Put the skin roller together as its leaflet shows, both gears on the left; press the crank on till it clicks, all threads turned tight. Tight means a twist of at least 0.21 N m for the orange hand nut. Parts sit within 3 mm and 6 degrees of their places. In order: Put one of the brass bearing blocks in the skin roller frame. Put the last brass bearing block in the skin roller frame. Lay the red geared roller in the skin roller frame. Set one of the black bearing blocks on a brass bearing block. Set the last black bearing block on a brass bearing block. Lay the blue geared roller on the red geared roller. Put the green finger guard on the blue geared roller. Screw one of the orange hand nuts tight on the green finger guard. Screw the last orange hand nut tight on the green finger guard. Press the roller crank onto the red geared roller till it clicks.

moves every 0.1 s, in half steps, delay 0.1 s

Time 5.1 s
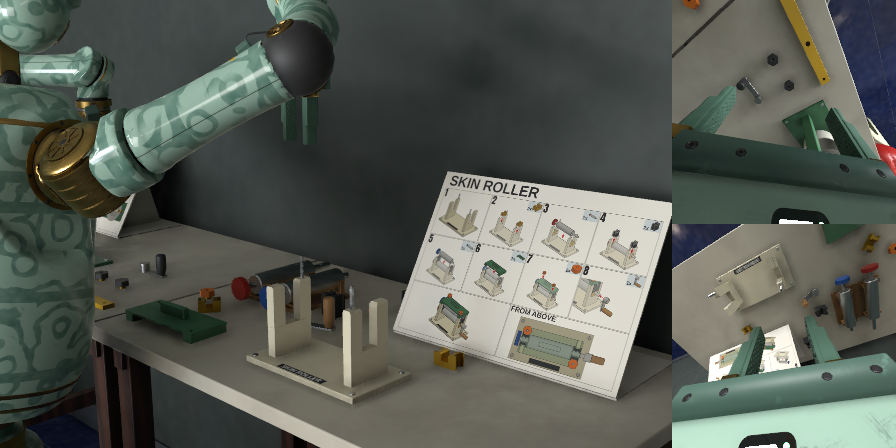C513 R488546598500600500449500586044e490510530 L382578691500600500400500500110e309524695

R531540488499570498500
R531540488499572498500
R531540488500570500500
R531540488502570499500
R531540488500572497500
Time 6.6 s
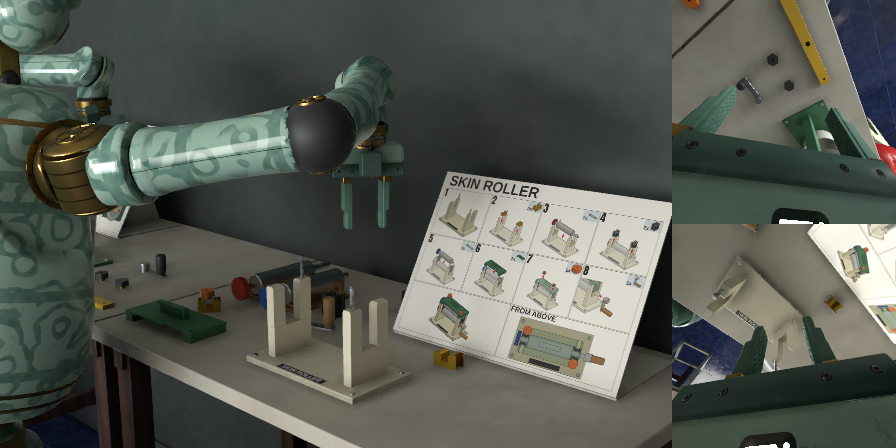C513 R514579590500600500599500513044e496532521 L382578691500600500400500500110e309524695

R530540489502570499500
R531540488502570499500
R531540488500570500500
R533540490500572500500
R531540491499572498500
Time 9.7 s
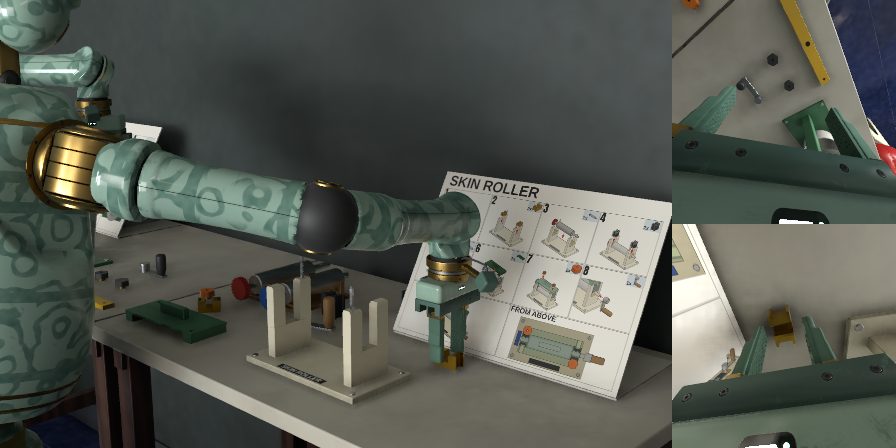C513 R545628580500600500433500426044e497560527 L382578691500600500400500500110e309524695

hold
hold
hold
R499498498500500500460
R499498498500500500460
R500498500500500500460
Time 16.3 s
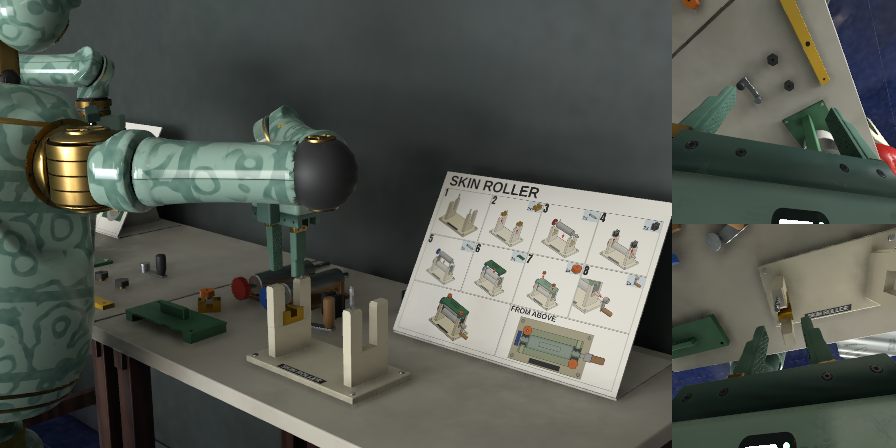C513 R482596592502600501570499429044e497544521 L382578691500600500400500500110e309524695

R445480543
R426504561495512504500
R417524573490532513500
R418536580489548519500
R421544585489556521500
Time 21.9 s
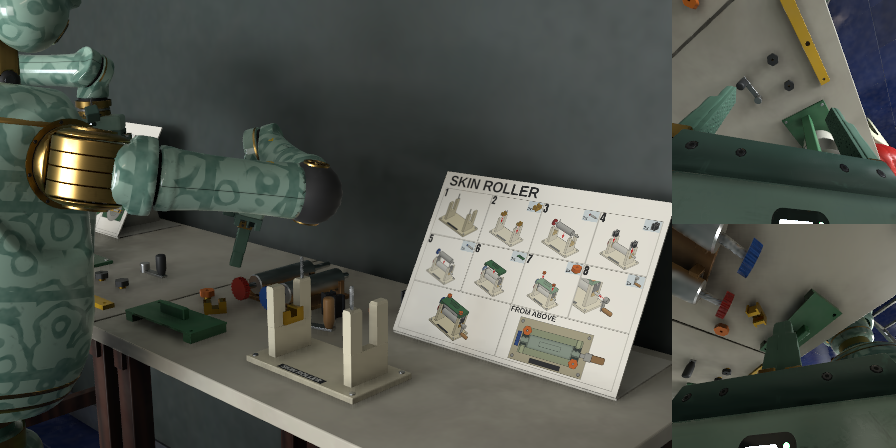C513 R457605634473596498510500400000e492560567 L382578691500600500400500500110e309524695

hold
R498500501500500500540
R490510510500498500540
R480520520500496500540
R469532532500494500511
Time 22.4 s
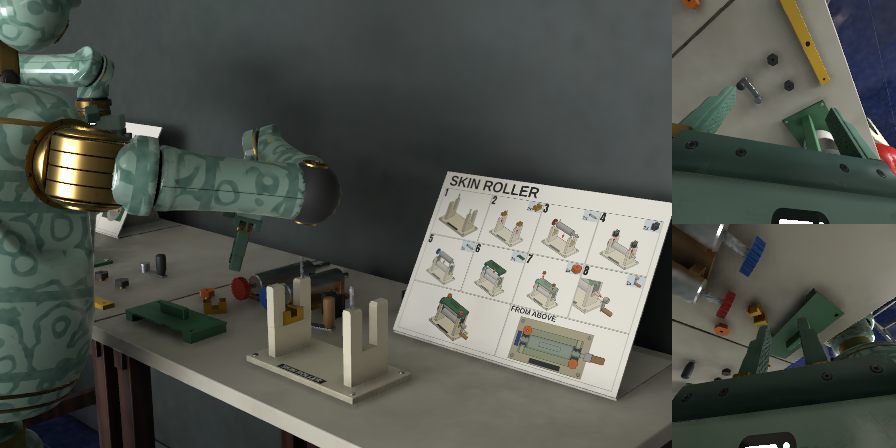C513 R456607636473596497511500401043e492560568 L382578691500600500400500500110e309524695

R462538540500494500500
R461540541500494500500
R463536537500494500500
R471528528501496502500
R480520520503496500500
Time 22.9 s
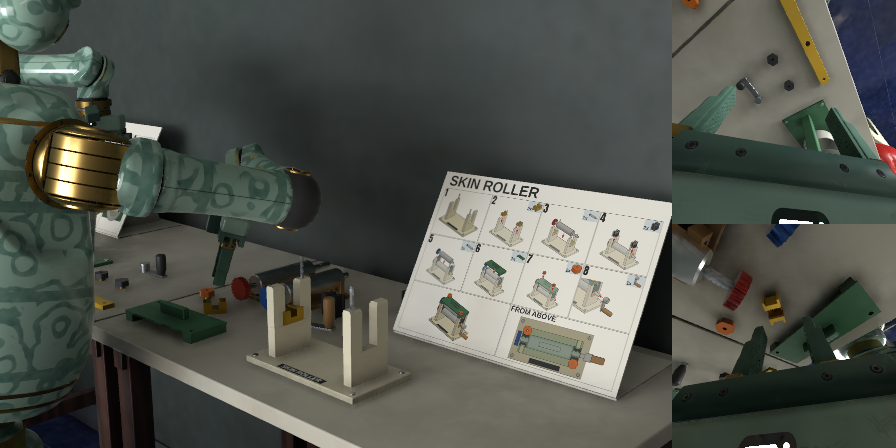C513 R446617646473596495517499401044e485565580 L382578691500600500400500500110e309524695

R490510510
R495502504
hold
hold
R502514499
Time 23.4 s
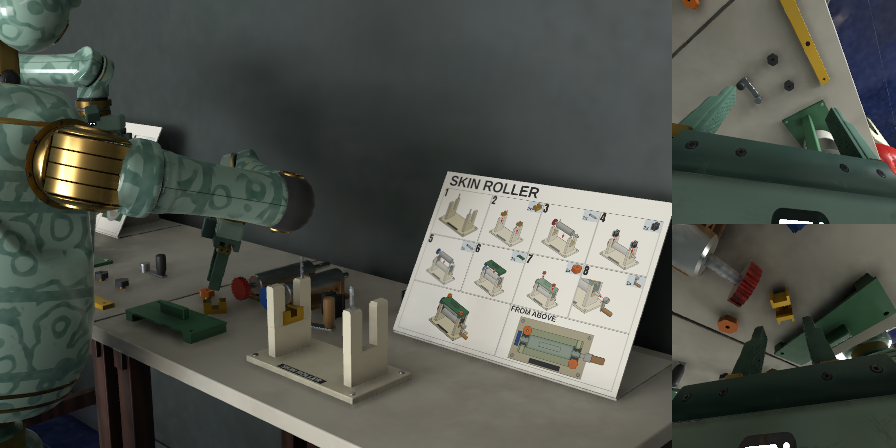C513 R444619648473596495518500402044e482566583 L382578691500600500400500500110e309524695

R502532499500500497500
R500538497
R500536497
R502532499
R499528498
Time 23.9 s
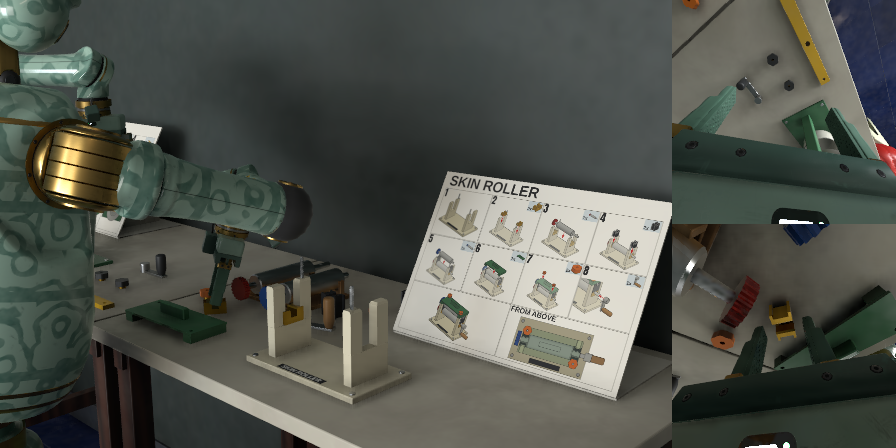C513 R445627648474596495518500402044e481570582 L382578691500600500400500500110e309524695

R499516498
hold
hold
R500498500500500500460
R500498500500500500460
R499498498500500500467
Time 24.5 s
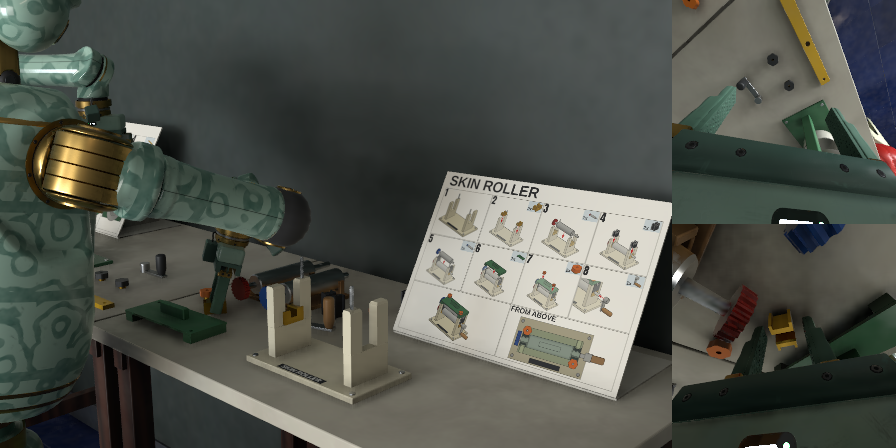C513 R445630648474596495518500402033e480572582 L382578691500600500400500500110e309524695

hold
hold
hold
R500476497
R503450490
R511428469
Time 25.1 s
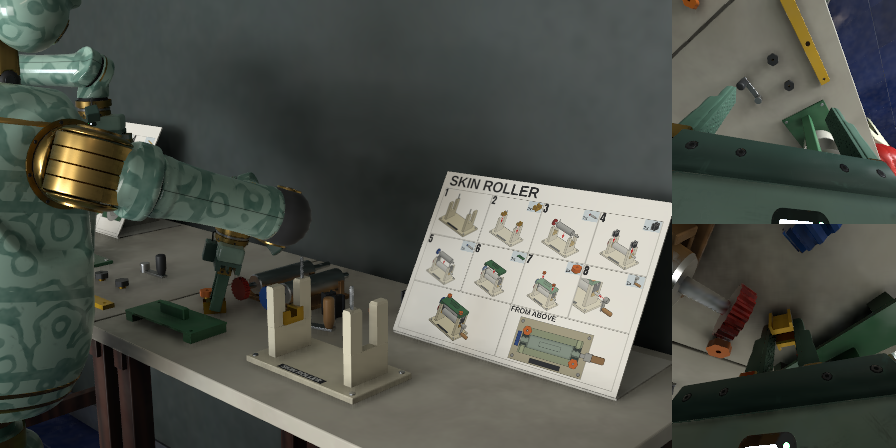C513 R445628648474596495518500402023e481571582 L382578691500600500400500500110e309524695

R518420442
R531418420498490501500
R541426404498482501500
R547434397498476501500
R552438395497474500500
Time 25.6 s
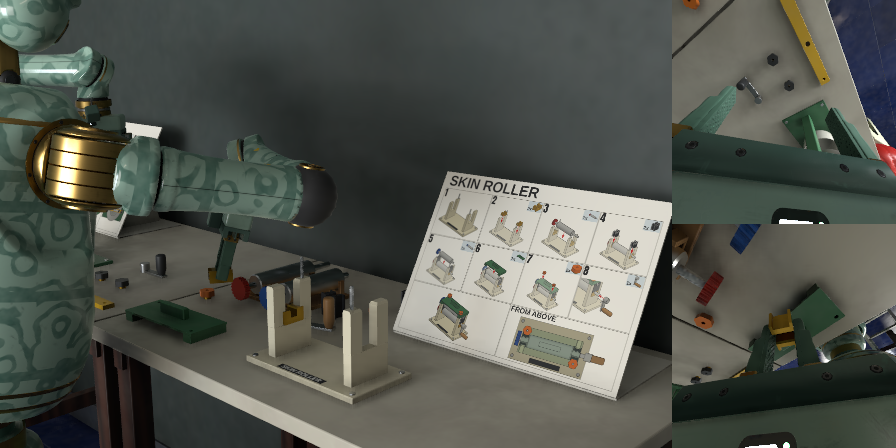C513 R451609632475597495524501403023e492560568 L382578691500600500400500500110e309524695

R558444396497472500500
R565448398498472501500
R571450399498472501500
R575452398497472500500
R577456401499472498500
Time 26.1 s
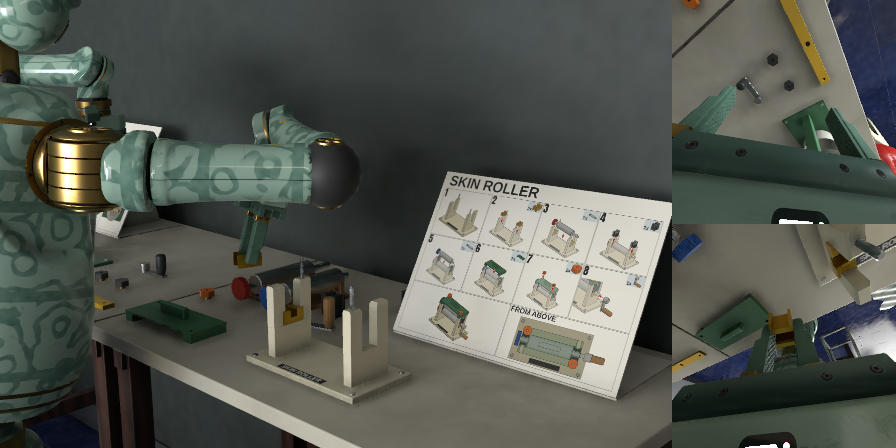C513 R467595605477597488547501412023e499547542 L382578691500600500400500500110e309524695

R583460405497472500500
R588466408497472500500
R593472411499474498500
R597478413499482498500
R601486418497490500500
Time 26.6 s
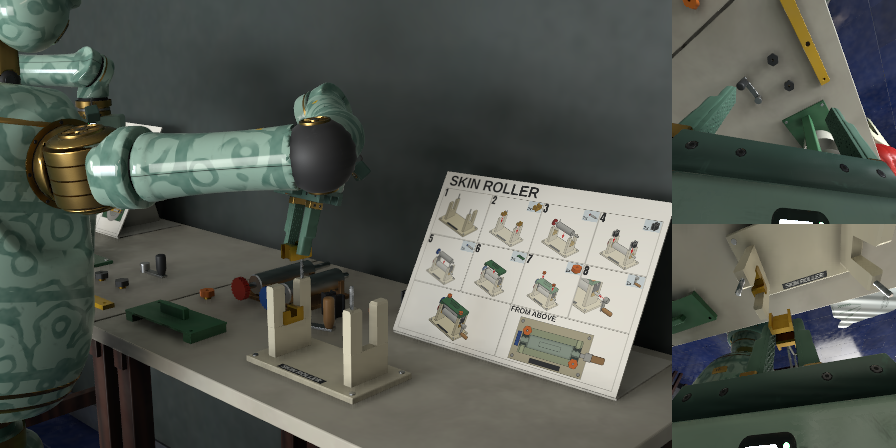C513 R489585580481597483567500426023e496538518 L382578691500600500400500500110e309524695

R592502430
R584514442
R560524460
R538526478
R518516491
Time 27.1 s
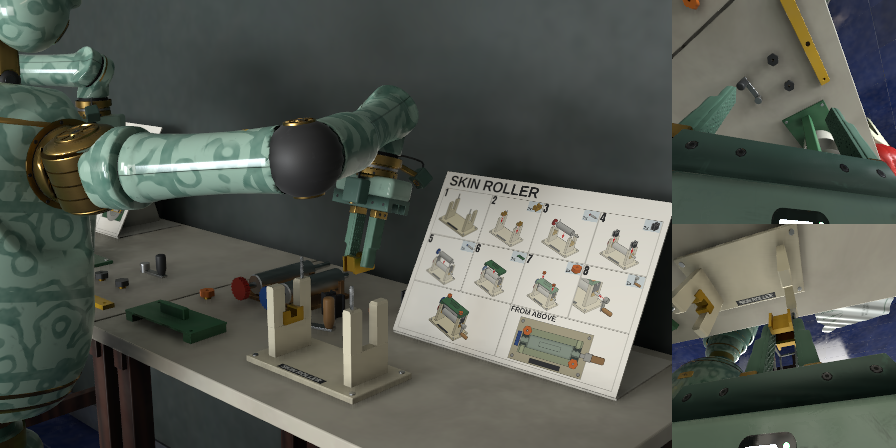C513 R511586563480596481570500429023e493538508 L382578691500600500400500500110e309524695

R508504497502500499500
hold
hold
R494518499
R492536499
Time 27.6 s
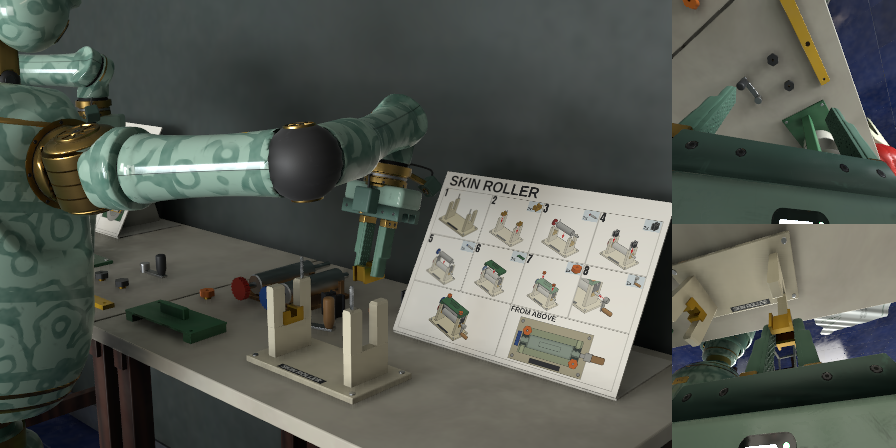C513 R513589562481597482570500429023e493538507 L382578691500600500400500500110e309524695

R493542498
R496536498500502500500
R497530500
R498530501500500500500
R500538500
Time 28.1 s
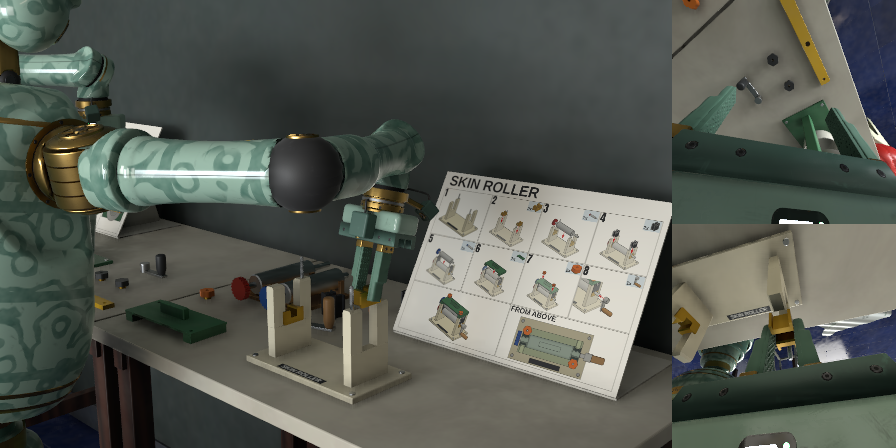C513 R512598561481596481570500428023e493542507 L382578691500600500400500500110e309524695

R499548498
R497552500
R497550500
R499540498
R499528498
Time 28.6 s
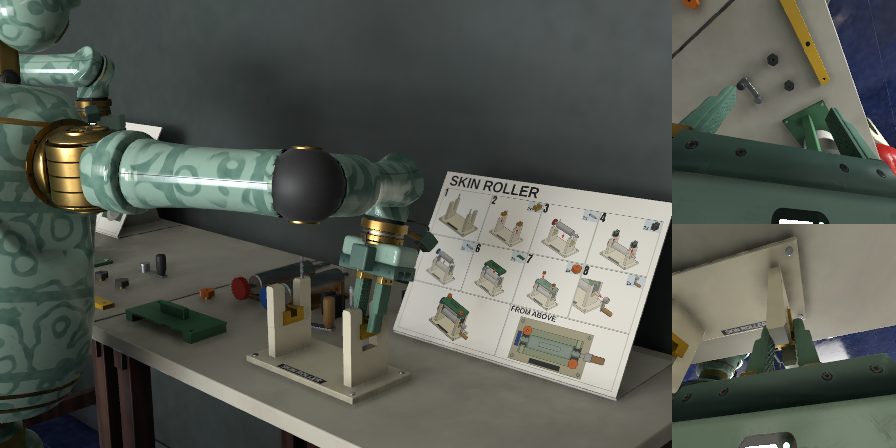C513 R512611561481596481570500428023e493546508 L382578691500600500400500500110e309524695

R498514501
hold
hold
hold
R499502498501500502516
hold
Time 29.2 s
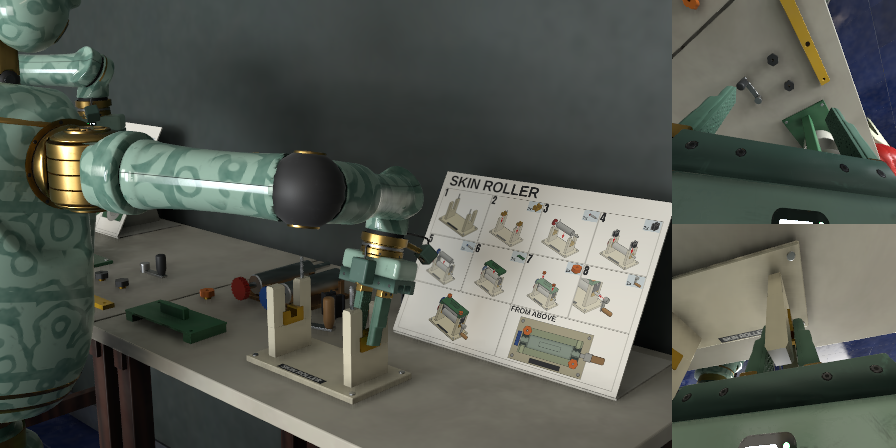C513 R512615561481596481570500428023e493547508 L382578691500600500400500500110e309524695

hold
hold
R500486500
R500466500
R500444500
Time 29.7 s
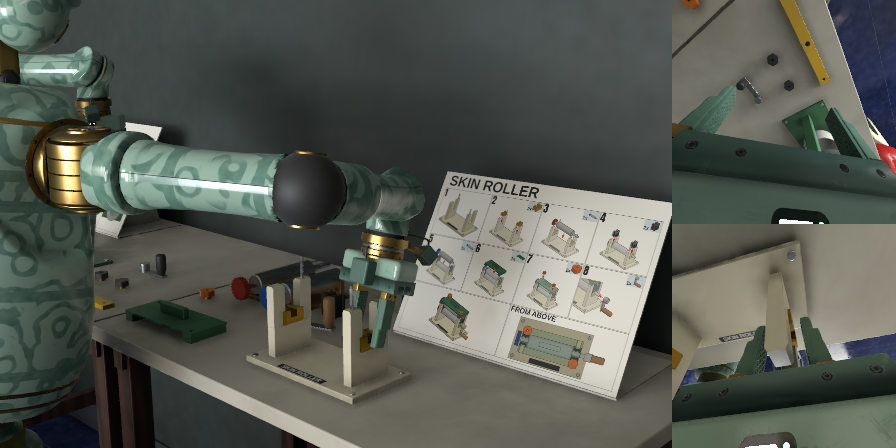C513 R512614561480596481570500428039e493547508 L382578691500600500400500500110e309524695

R500428500499500498500
R500428500
R500442500
R500464500
R499484498
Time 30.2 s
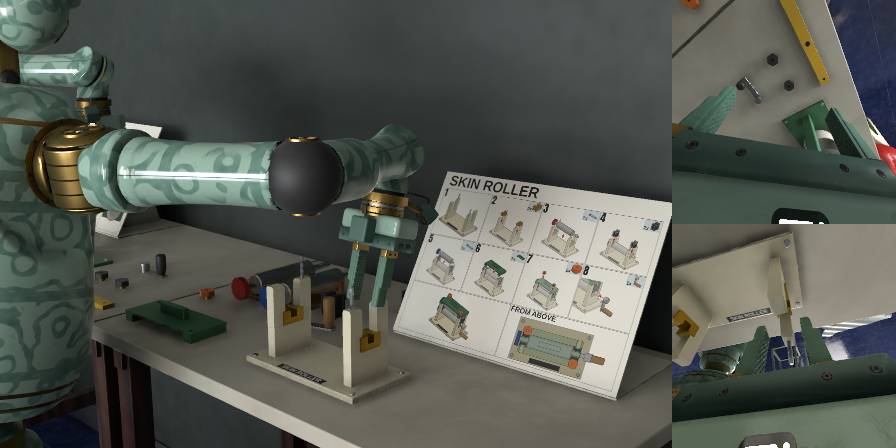C513 R512598562481596482570500428039e493542507 L382578691500600500400500500110e309524695

R499496498
hold
hold
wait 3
R499502498
hold
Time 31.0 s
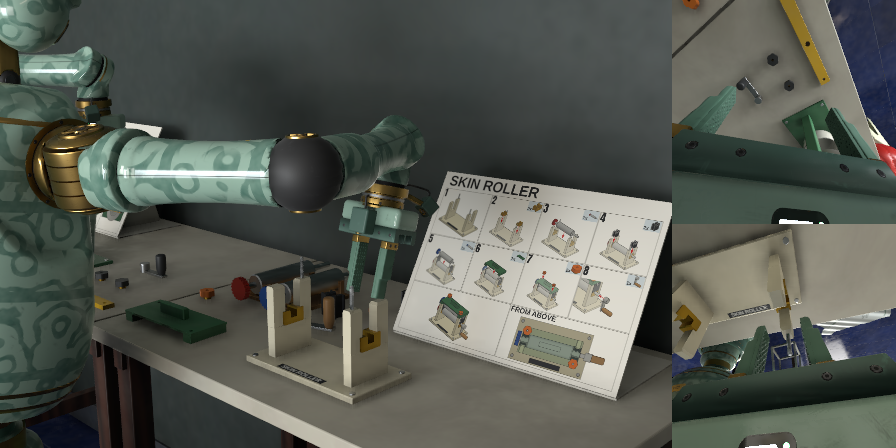C513 R512596561481596481570500428039e493542507 L382578691500600500400500500110e309524695

hold
R500498500
R500496503500498500523
R504488515500486500500
R509480534500472500500
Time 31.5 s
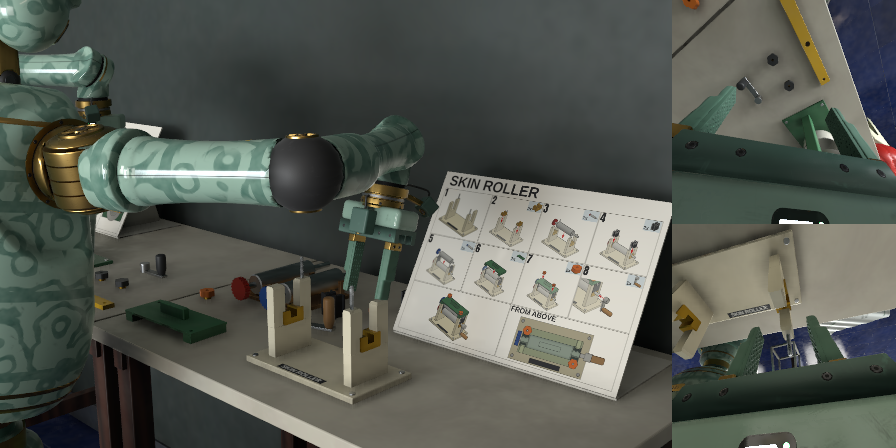C513 R512596562481596481571500430063e493542507 L382578691500600500400500500110e309524695

R514478560500456500500
R516482582502442499500
R513488597502432499500
R509492602502428499500
R503496607503426500500
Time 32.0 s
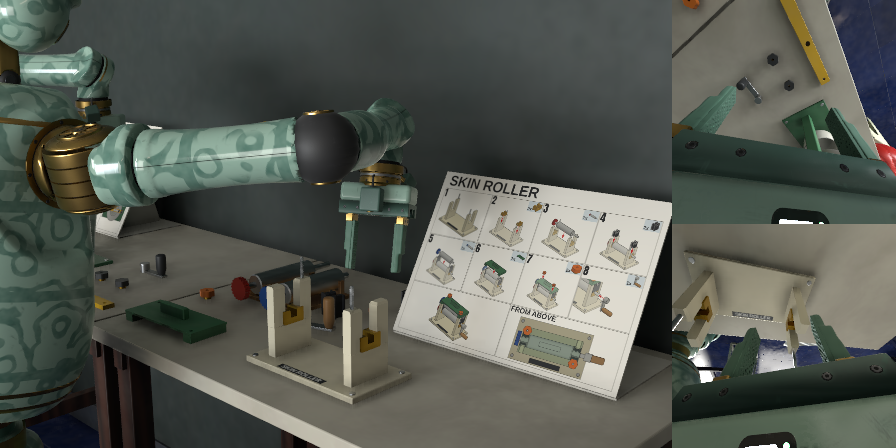C513 R516592581492596474596500472062e498537524 L382578691500600500400500500110e309524695

R498500608503426500500
R492502610502424499500
R487502610502424499500
R480504610503426500500
R474506607503426500500
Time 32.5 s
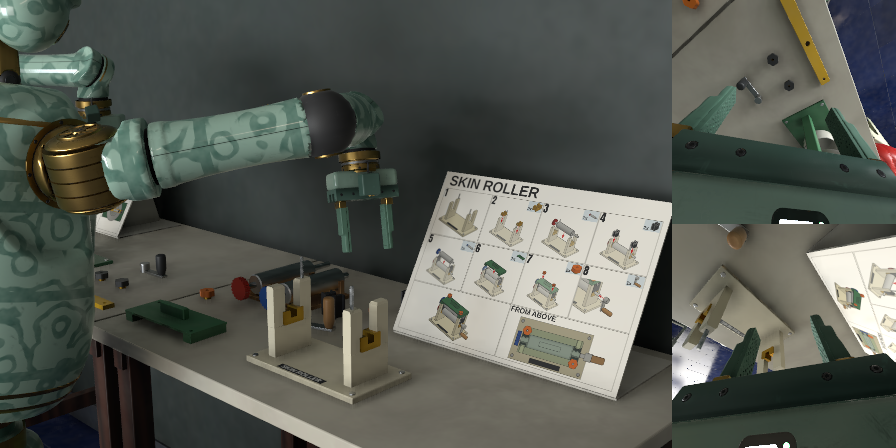C513 R515592610510596475592500539062e497533551 L382578691500600500400500500110e309524695

R469506606503426500500
R463508605503426500500
R456510603503426500500
R451510600503426500500
R446512596504426502500
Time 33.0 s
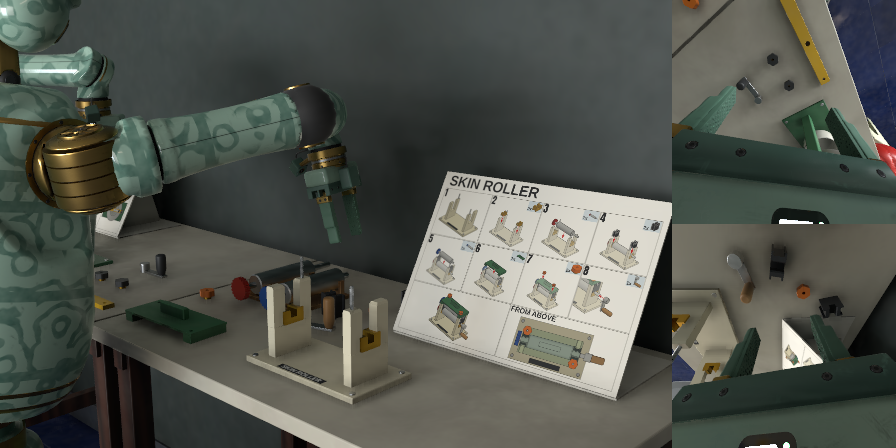C513 R505594639523597487547501588062e490533573 L382578691500600500400500500110e309524695

R439514594504426502500
R434518590501426502500
R428520587501426502500
R423526581503426500500
R422534572504426502500
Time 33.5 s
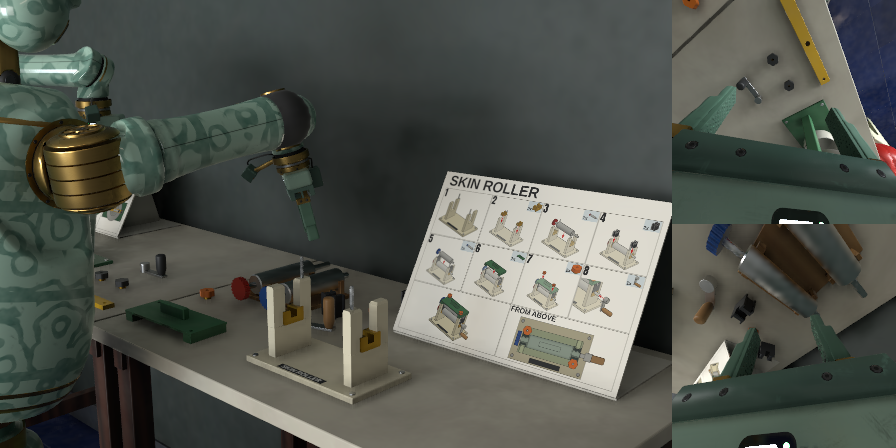C513 R489598663524597504480501598062e480536588 L382578691500600500400500500110e309524695

R430544557502432503500
R443550544501440502500
R464546526503456500500
R480538510503468500500
R494522502
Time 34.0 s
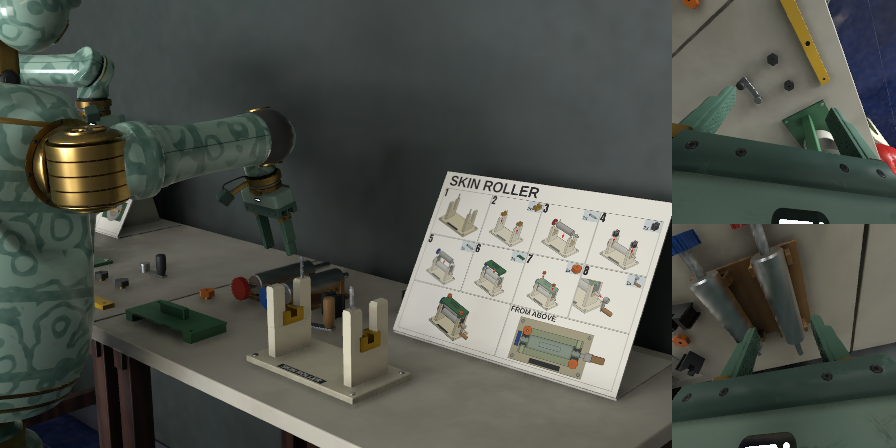C513 R474610675518597516433501574062e473543596 L382578691500600500400500500110e309524695

hold
R499500498500500500500
R499498498
hold
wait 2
R502518499
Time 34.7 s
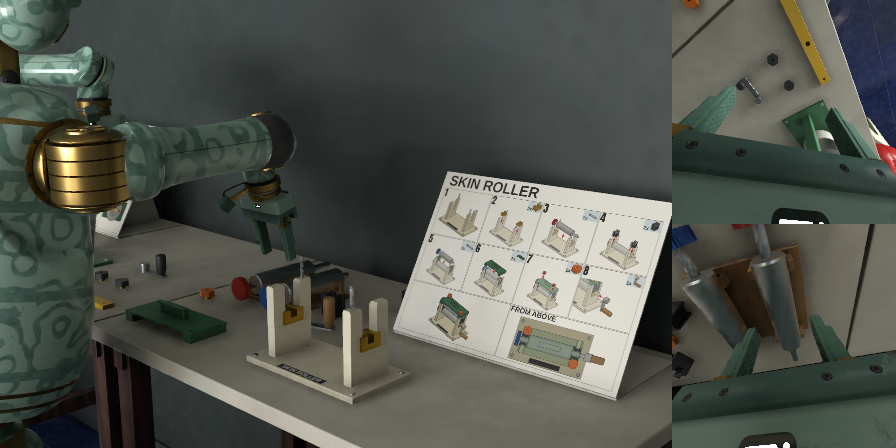C513 R474612675518597517430500571062e474545596 L382578691500600500400500500110e309524695

R503536498
R502546499
R500544500
R499540498
R499532498
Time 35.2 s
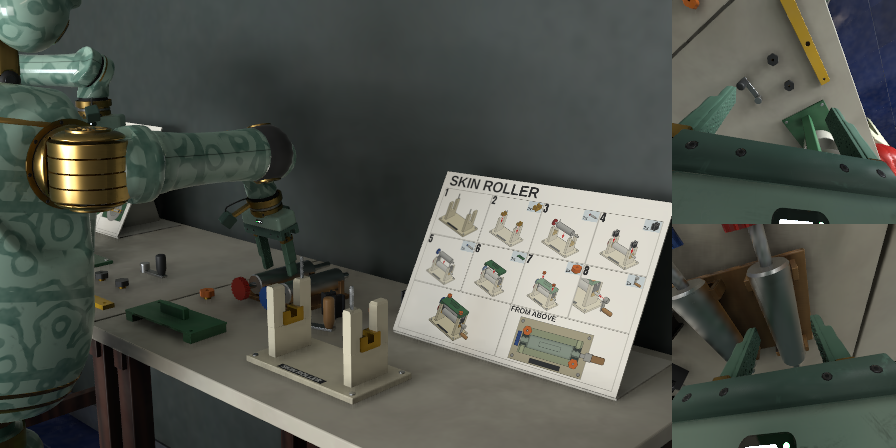C513 R474621675517597516430501571062e473550597 L382578691500600500400500500110e309524695

R499518498
hold
hold
hold
R502500499500500500460
R502500499500500500460
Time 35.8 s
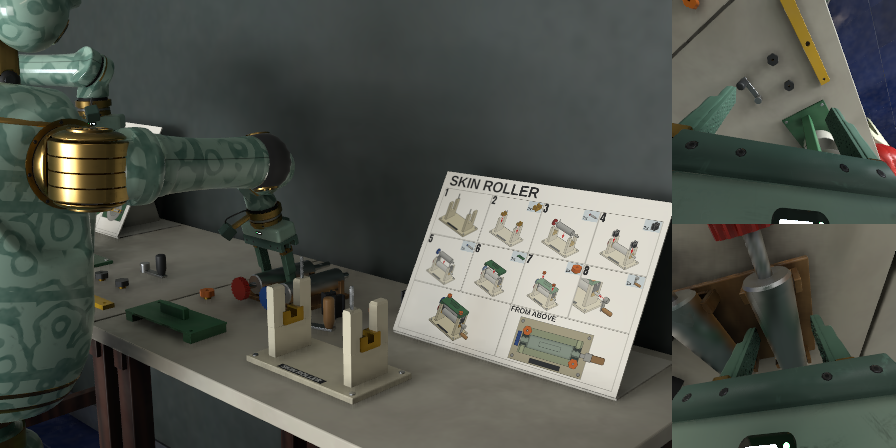C513 R474625675518597517430501571062e472553597 L382578691500600500400500500110e309524695

R499500498500500500460
R499498498500500500490
R499498498500500500490
R499498498500500500490
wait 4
R499474498
R501448494500504500500
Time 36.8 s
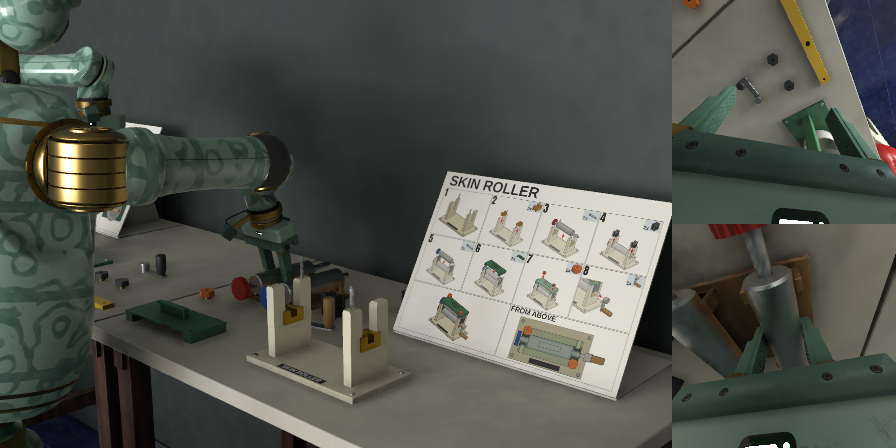C513 R474625675518597517430501571040e472553597 L382578691500600500400500500110e309524695

R515428473503520500500e533460471
R527422441504540502500
R542432411504552502500
R550446395504558502500
R552458385505562503500
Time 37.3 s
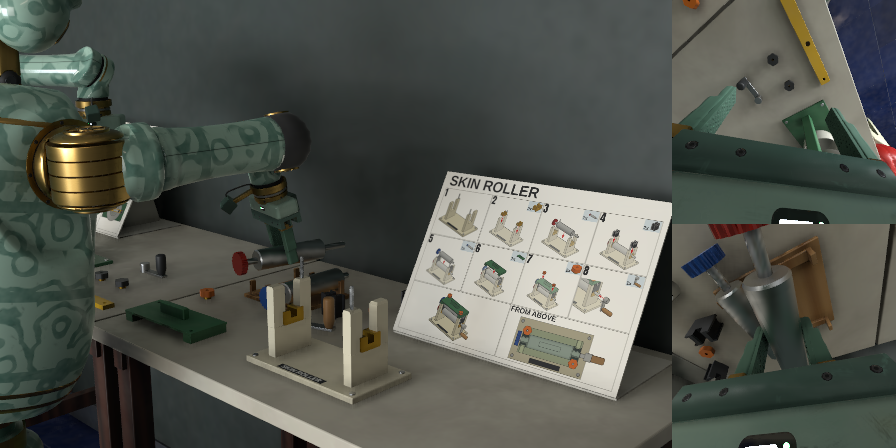C513 R479610664521597514450498586040e482543587 L382578691500600500400500500110e309524695

R553460382505562503500
R553462382504562502500
R554464381503562500500
R553464382504562499500e528490397
R554462381506562498500e522492391
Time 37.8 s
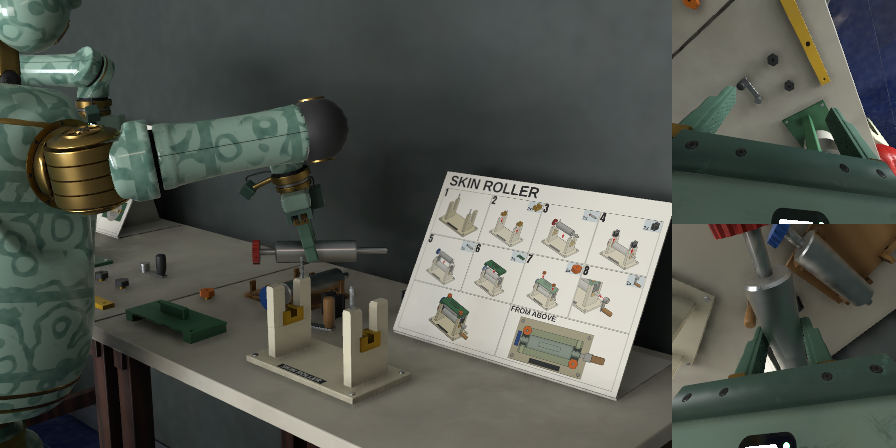C513 R493601633525597507504492600040e495536561 L382578691500600500400500500110e309524695

R554462381506562498500
R554462384505560496500
R547464395503556498500
R541468407503550498500
R531474430502538496500
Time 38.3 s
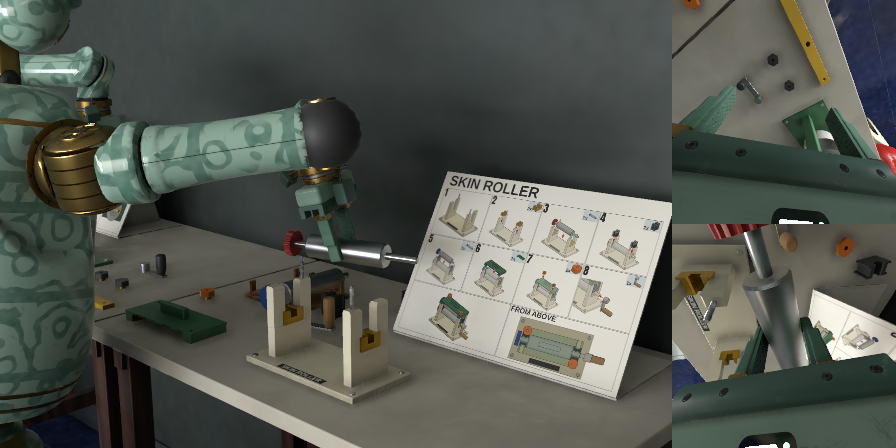C513 R507592603527596498555487583040e498534533 L382578691500600500400500500110e309524695

R520482451500526497500
R510486474499514498500
R504492492
hold
R500496500502500499500
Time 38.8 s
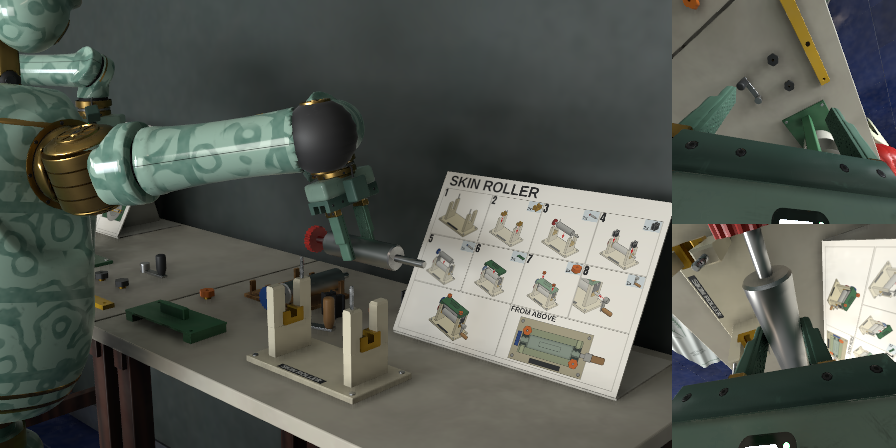C513 R512589592527596493571485569040e497533524 L382578691500600500400500500110e309524695

R499494498
hold
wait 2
R498494501
hold
hold
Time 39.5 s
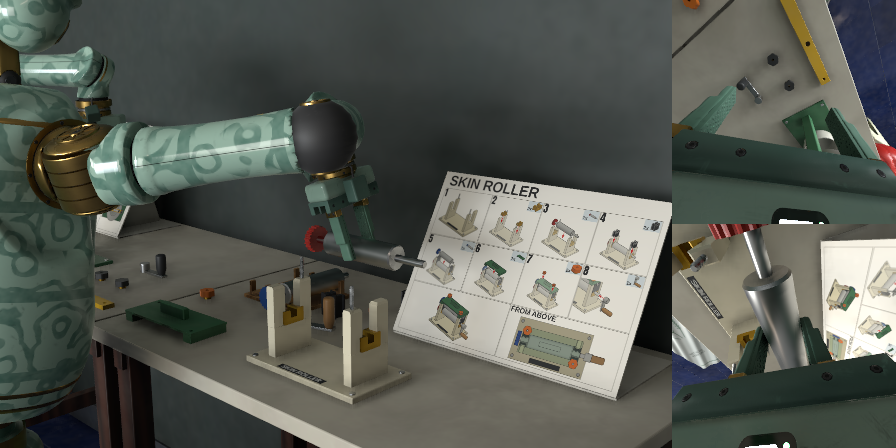C513 R512589592528596493571485569040e497533524 L382578691500600500400500500110e309524695

hold
R482494484
R466494466
R450494450499500498500
R441498442499500498500
R446512448
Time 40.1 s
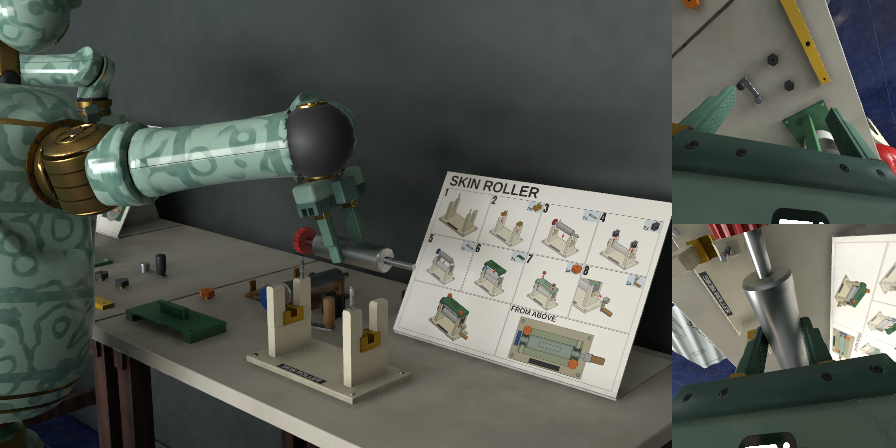C513 R506589586528596493570484569040e496534518 L382578691500600500400500500110e309524695

R459528461
R476542479
R489548493
R497540500
R499530498
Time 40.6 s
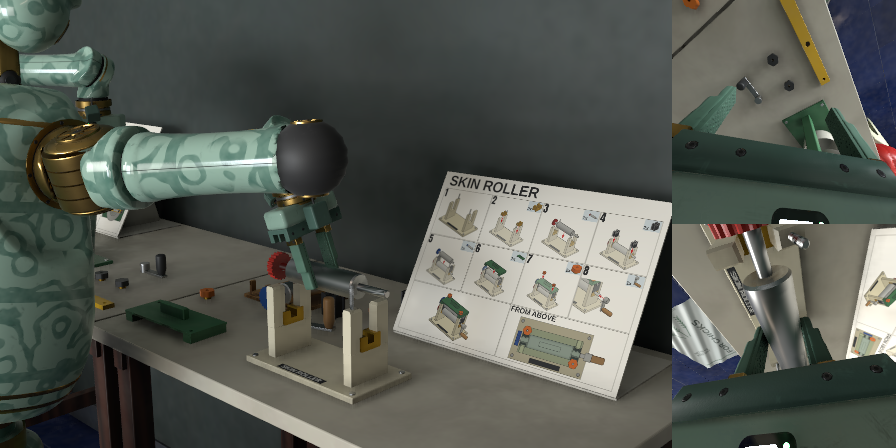C513 R497598578529596493570484569040e494538511 L382578691500600500400500500110e309524695

R497528500502500499500
R496532498
R497540500
R499544498
R497538500
